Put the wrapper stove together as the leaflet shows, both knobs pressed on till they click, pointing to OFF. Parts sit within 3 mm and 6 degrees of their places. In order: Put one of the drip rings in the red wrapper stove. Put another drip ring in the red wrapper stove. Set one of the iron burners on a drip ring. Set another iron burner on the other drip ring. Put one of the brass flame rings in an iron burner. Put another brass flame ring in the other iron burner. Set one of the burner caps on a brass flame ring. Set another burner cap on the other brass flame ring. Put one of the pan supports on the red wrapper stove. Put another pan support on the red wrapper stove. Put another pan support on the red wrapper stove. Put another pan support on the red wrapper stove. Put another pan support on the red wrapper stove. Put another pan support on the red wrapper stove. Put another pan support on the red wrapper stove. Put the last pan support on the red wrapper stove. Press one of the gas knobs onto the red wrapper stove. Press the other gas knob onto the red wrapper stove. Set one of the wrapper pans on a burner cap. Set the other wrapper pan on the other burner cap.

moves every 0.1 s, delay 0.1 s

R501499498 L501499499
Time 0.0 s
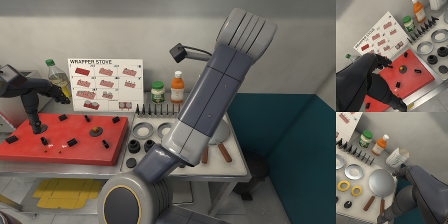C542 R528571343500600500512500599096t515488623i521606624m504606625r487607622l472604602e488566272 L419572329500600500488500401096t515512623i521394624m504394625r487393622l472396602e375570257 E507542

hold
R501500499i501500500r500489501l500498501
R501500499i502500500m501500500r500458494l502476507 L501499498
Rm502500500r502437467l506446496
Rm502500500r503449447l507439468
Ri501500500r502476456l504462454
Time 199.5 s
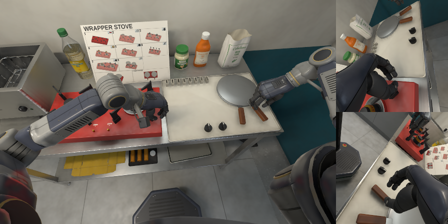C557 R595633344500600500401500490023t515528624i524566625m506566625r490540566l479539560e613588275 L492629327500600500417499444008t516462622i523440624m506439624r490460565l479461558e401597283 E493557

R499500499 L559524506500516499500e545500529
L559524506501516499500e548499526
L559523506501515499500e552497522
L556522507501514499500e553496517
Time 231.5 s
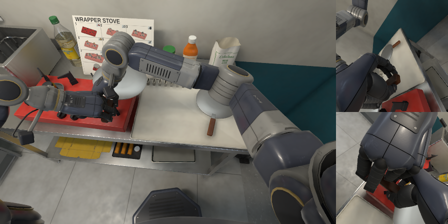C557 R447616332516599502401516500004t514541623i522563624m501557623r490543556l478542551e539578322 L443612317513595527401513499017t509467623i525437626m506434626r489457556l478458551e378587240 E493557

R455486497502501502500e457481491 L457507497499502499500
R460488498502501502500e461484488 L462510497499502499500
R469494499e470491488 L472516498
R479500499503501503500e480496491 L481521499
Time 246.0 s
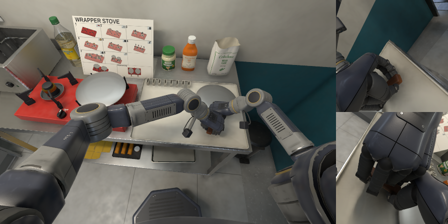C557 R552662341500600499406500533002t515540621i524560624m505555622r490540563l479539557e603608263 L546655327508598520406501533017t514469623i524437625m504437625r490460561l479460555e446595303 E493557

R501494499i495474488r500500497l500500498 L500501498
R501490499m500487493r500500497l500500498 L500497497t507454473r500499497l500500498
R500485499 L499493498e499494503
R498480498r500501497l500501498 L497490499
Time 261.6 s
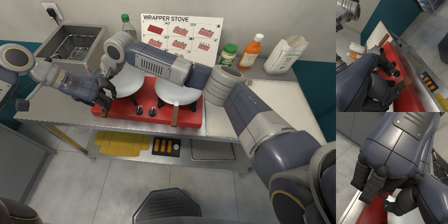C557 R439618345503600499401503514040t515519624i524574625m506574625r490540566l479539559e537579322 L437613331506598520401503514036t515479624i524428626m506428625r490460566l478461559e379583260 E493557

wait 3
R503500499 L502499499
hold
L502499499
hold
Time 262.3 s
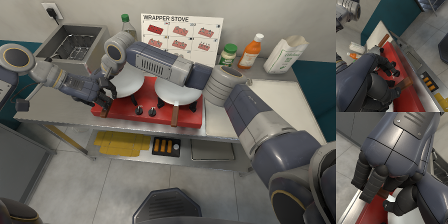C557 R439619346503600499401503514040t515519624i524574625m506574625r490540566l479539559e537579322 L437613331506598520401504514036t515479624i524428626m506428625r490460566l478461559e379583260 E493557

hold
R501503500501500502500t500504500i499498500m500499500 L502507498501499502500t500495499i500503499m500502499
R500506500501500503500t501518496i499491498m500492498r500501498l500501499 L503512498502499503500t501480495i499511498m500509497r500500498l501499498
R500505500501500502500t500506500i499496500m500498500r500500499l500501500 L503508498502499502500t500493499i500504499m500503499r500500499l501500500
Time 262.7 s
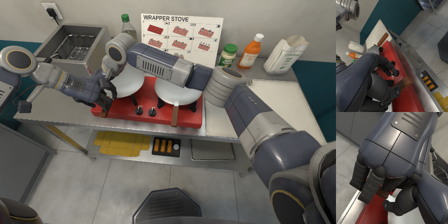C557 R439619346502600499401502514039t515520624i524574625m506574625r490540566l479539559e538579321 L437615330505598521401502514035t515478624i524428625m506428625r490460566l478461559e379583260 E493557

Rt501518496i499490498m500491498r500501498l500501498 Lt502479493i499511497m499510497r500500498l501499498
Rt499491502i500504501m500503502r500500501l500500501 L501500499500500501500t499510503i501496501m500497502r500500501l500500501
Ri501505501
Li501493502
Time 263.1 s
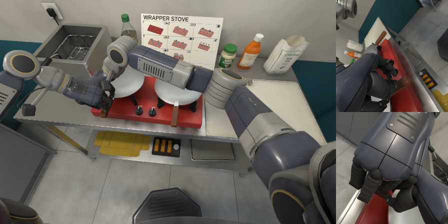C557 R439621346500600500401500514022t515531623i523568625m506569625r490540565l479540559e538581321 L437617330503598522401500513015t516465622i523436624m506434624r490460565l479461558e380584259 E493557

hold
R502501498 L501501498t500502500
R502506498 L501506498
R501511499500499501500 L501511499
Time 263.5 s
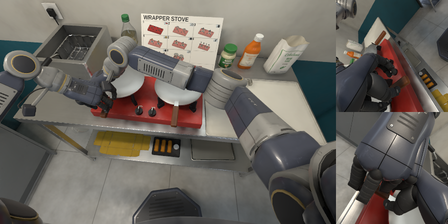C557 R439621346500600500401500514035t515522624i524572626m506572626r490540566l479539560e538581321 L437618330503598522401500513030t515475624i524431625m506431625r490460566l479461559e380584259 E493557

R501514499 L501514500e502504499
R501513499 L501514500
R502512499 L501512499
R502509499t500505500i500494500m500494500 L501509498t500495500i500504500m500505500
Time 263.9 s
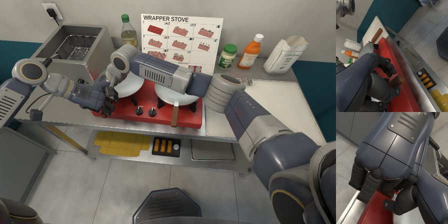C557 R439628346500600500401500513035t515522624i524572626m506572626r490540566l479539560e538584320 L437624330503598522401500513030t515476624i524431625m506431625r490460566l479461559e380587258 E493557

R502504499 L501504499500500500500
R503500498t500505500i500494499m500494499 L501500499t500495500i500505500m500505500
R503499498t500504500i500494499m500494499 L500499499t500495500i500505500m500505500
R503499499t500504500i500495500m500495500 Lt500501500i500502500m500499500
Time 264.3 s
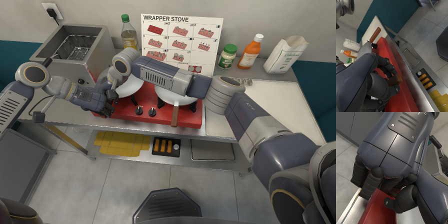C557 R439630346499600500401499513024t515527624i524566625m506566625r490540566l479539560e539586319 L437626330503598522401500513022t515472625i524435625m506435625r490460566l479461559e381589257 E493557

R504499499i499500500m501500500 L500498499t501485495i499507498m500508497r500500499l500500499
Rt500504500i499501500m500501500 L500498499t504466485i497517494m499517492r500500497l500500498
R505500499t500504500 L500497499t507452472i496526488m498526486l501500497
Rt500504500m500499499 L500496499i496526488r500500497
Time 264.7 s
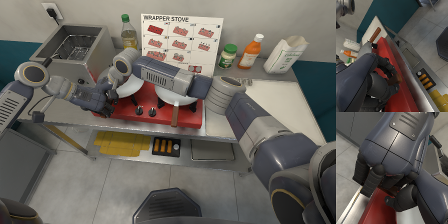C557 R440630346499600500401499513021t515531624i524568626m506567626r490540566l479539560e540586319 L437626330503598522401500513018t515469624i524436626m507435625r490460564l478461558e381588257 E493557

Rt500504500 L500496499t507453472i494527488m498526486r500500497l501499498
R502498498t500504500 Lt505452471i489525489l501499498
L501497498r500500497l500499498
Rt500504500 L501497499
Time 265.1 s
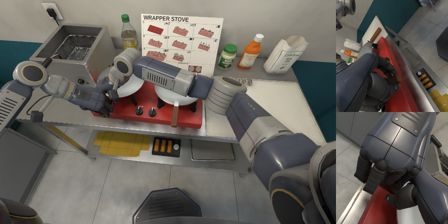C557 R441630346500600500401500513017t515536624i524569626m507567626r490540566l479539560e540586319 L437625330503598522401500513017t514468624i525436625m505436625r490460561l479460555e381588257 E493557

R501497499 L501496500t508453471i493526488r500499497l500500498
R502494499t500502500 L501494499
R502492498t502514494i499490497m499492497r500500499l500500499 L502492499t508453471r500499498l500499498
R502489498t504532483i498480493m499482492r500500497l500500497 L502490499
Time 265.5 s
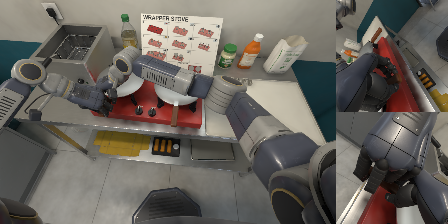C557 R441629346500600500401500513016t515537625i524569626m507567626r490540566l479539560e540586319 L436624330503598522401500513017t515469624i527437625m505436625r490459558l479460553e381588257 E493557

R501486499t507545469i497471488m498474487l501500497e499491504 L501490498
R500483499r500500497 L501491498i492527488r500499499l500499499
R500481498t506540472m497480489r500500497l501501498 L501494498
R500480497t505539472i489479492m495484491l500500498 L500498499
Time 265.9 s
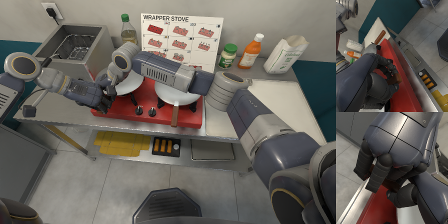C558 R441625346501600500401501514001t517545622i532562623m510558622r490540563l479539556e540583320 L437618330504598522401501513017t515468624i527436625m505436625r490458557l478458551e380585258 E493557

R500481498r500500497l500500498 Lt508454472i493529486m500526485r499499499
R500482499r500500497l500500498 L500504499
Ri494477491l500501498
Rr500501497l500501498 Li495528487
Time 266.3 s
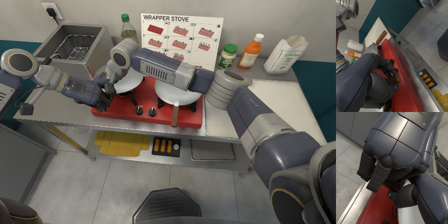C558 R441623345501600500401501513001t514545621i524564624m509559622r490540559l479540554e540582321 L437616330503598522401500513017t514468623i524436625m506436625r490457556l478458551e380584258 E493557

hold
hold
R501492498501500500500i500476491m497484492r499501499l500501499 L502511496500501498500e501505497
R501496497502501499500 L502516495501501497500
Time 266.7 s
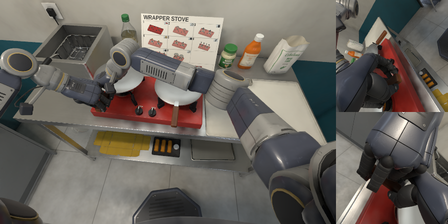C558 R441623345502600500401502513001t514545621i521564624m508558622r491541557l479541552e540582321 L436616330503597522401500513017t514468623i526437625m506436625r489457556l478458551e380584258 E493557

R501497496502501498500 L501517495501501497500t508453471i494525489m499525486
R501496495502500498500i493477491r500501499 L500516496501501497500
R501493496 L500513497501501498500
R501483497
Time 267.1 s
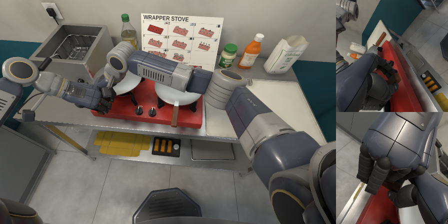C558 R441626345506600502401506515001t515545621i527563624m509559623r490542556l478542551e539581321 L437619329508597524401505514017t514467623i520434625m504435625r489457556l478458551e380587255 E493557

hold
hold
R501489498500501501500 L500510499499501500500
R500491498501503500500 L499511499499502499500
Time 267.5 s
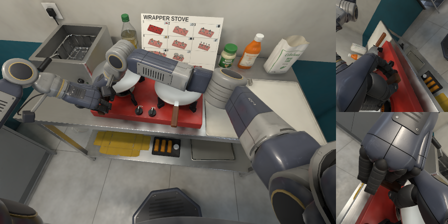C558 R442624344507600502401507514001t512545621i523564624m508558622r490542556l478542551e538581321 L437620329510596525401506515017t513466623i518434625m504435625r489457556l478458551e380588254 E493557

R500490498501503500500 L498512499500503498500
R500489497501503500500 L499513498500503498500
R500490497501503500500 L499513498499502499500
R500490497501502501500 L500511498499502499500
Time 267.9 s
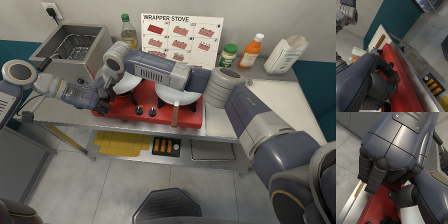C558 R442625344511599502402510518001t512545621i522564624m508558622r490542556l478542551e537580321 L436621329514596525402509519017t513466623i518434625m504435625r489457556l478458551e381590254 E493557

L500510499
hold
R500487499
hold
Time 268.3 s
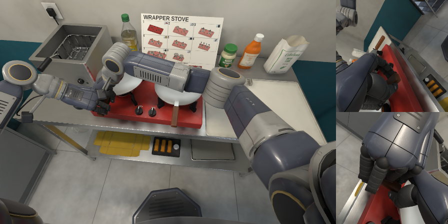C558 R442626344512599502403511520001t512545621i522564624m508558622r490542556l478542551e537580321 L436622329516596525403510522017t513466623i518434625m504435625r489457556l478458551e381590254 E493557

hold
R500489498500500504500 L501510499498499503500
R500491498499499506500 L502511499498498505500
R500493499499498506500 L502512499498498505500
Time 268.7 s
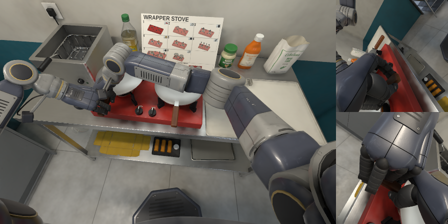C558 R442626344510599502402510520001t512545621i522564624m508558622r490542556l478542551e537580321 L436622329513596524403508521017t513466623i518434625m504435625r489457556l478458551e381590255 E493557

R500493499499498506500 L502513499497498504500
R500493498 L501514499
R500493498500500503500 L501515499
R500494498e501502499 L501516499
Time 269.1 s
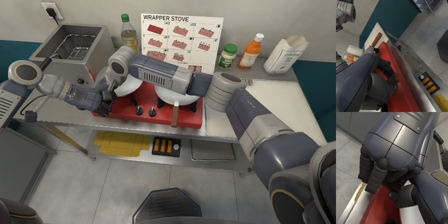C558 R441629344506600500402506518001t512545621i522564624m508558622r490542556l478542551e539583320 L436624329509597522402505519017t513466623i518434625m504435625r489457556l478458551e381589255 E493557

R500494498e501502499 L501515498
R500493498e502500500
R500491498e503499500 L501508499
R501491498e501498501 L501505499
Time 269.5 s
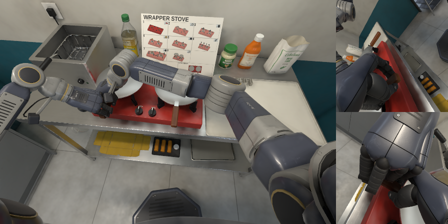C558 R441631344506600500402506518001t512545621i522564624m508558622r490542556l478542551e539585319 L436626329509597522402505519017t513466623i518434625m504435625r489457556l478458551e382590255 E493557

R502492498e502499501 L501505499
Re502500500 L501505499
Re502500500 L501505499
Re500498501
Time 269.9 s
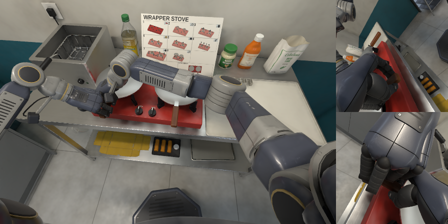C558 R441631344505600500402505518001t512545621i522564624m508558622r490542556l478542551e539585319 L436625329509597522402505519017t513466623i518434625m504435625r489457556l478458551e381590255 E493557

Re500498501
Re501499500
Re501500500
R502502498t507531481i498481493m498487493e501499501 Lt506464482i502524491m501521491
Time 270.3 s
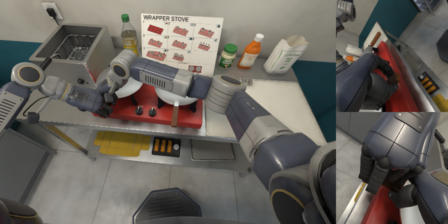C558 R441631344505600500402505518001t512545621i522564624m508558622r490542556l478542551e539585319 L436625329509597522402505519017t513466623i518434625m504435625r489457556l478458551e381590255 E493557

R502503498t502511495i500493498m499495498 Lt502487496i501508498m501507498
R503502499t500499500i500501500m500501500 Lt500501500i499499500m500499500
R503503499t500498500i500502500m500502500 Lt499502500i498498500m500498500
R503504499t500497500i499503500m501503500 L501502499t500503500i499497500m499497500
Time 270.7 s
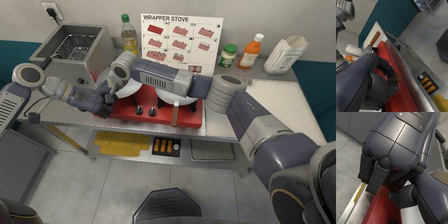C557 R441632344504600500402504518004t512544621i523565624m508560623r490542556l478542551e540585320 L436626329509597522402505519021t514469623i519433626m504433626r489457556l478458551e381590256 E493557

R503504499t500496500i499504500m501504500 L502500499t500503500i499496500m499497500
R502504499t501481502i500513501m500513502r500500503l501498502 Lt501510501i501492500m501493500r500500503l501502503
R500502499t502480503i501511501r500499504l500499503 Lt501508501i503495500m502496500r500501504l500501503
R499500499t502483502i501505500m499509502r500498507l501498506 Li504499500r500502507l500501504
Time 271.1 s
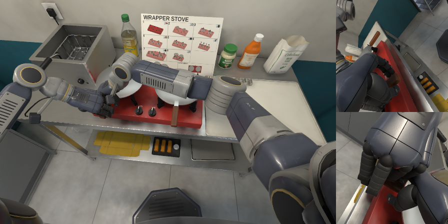C557 R441633344504600500402504518023t512533623i523574625m508568624r490542557l479541552e540586319 L436627329509597522402505519033t514475624i519426626m504428626r490458557l478459553e382590256 E493557

R498496499t502491501i501498500m499503501r500500504 Li504502500m502501500r500501504l500501502
R497494499m499501501r500500504l500500503 L501498499r500500504l501502504
R497491499r500500502l500500502 L501495499r500500502
R498487499i500499500r500500502l500500502 L501491499t501500500r500500502l501501503e497492503
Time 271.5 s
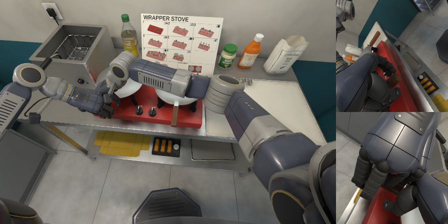C557 R440632344504600500402504518039t515520624i524575625m507574625r490541563l479540557e538585320 L436626329509597522402505519036t514478624i523427626m506428626r490459563l478461557e382590256 E493557

R500483499r500500502 L501486499r500500502
R501481499r500499501 L501482499r500500502l500500501
R502479499r500499501 L502479499
R502478499 L502479499
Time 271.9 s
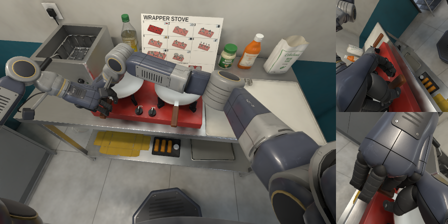C557 R439625345504600500402504518039t515520624i524574625m507574625r490541565l479539559e537582321 L436620329509597522402505519036t515479624i523427626m506428626r490459566l478461559e380587257 E493557

R502483499 L501483498
R501488499 L501488499
L502494499
R501498499
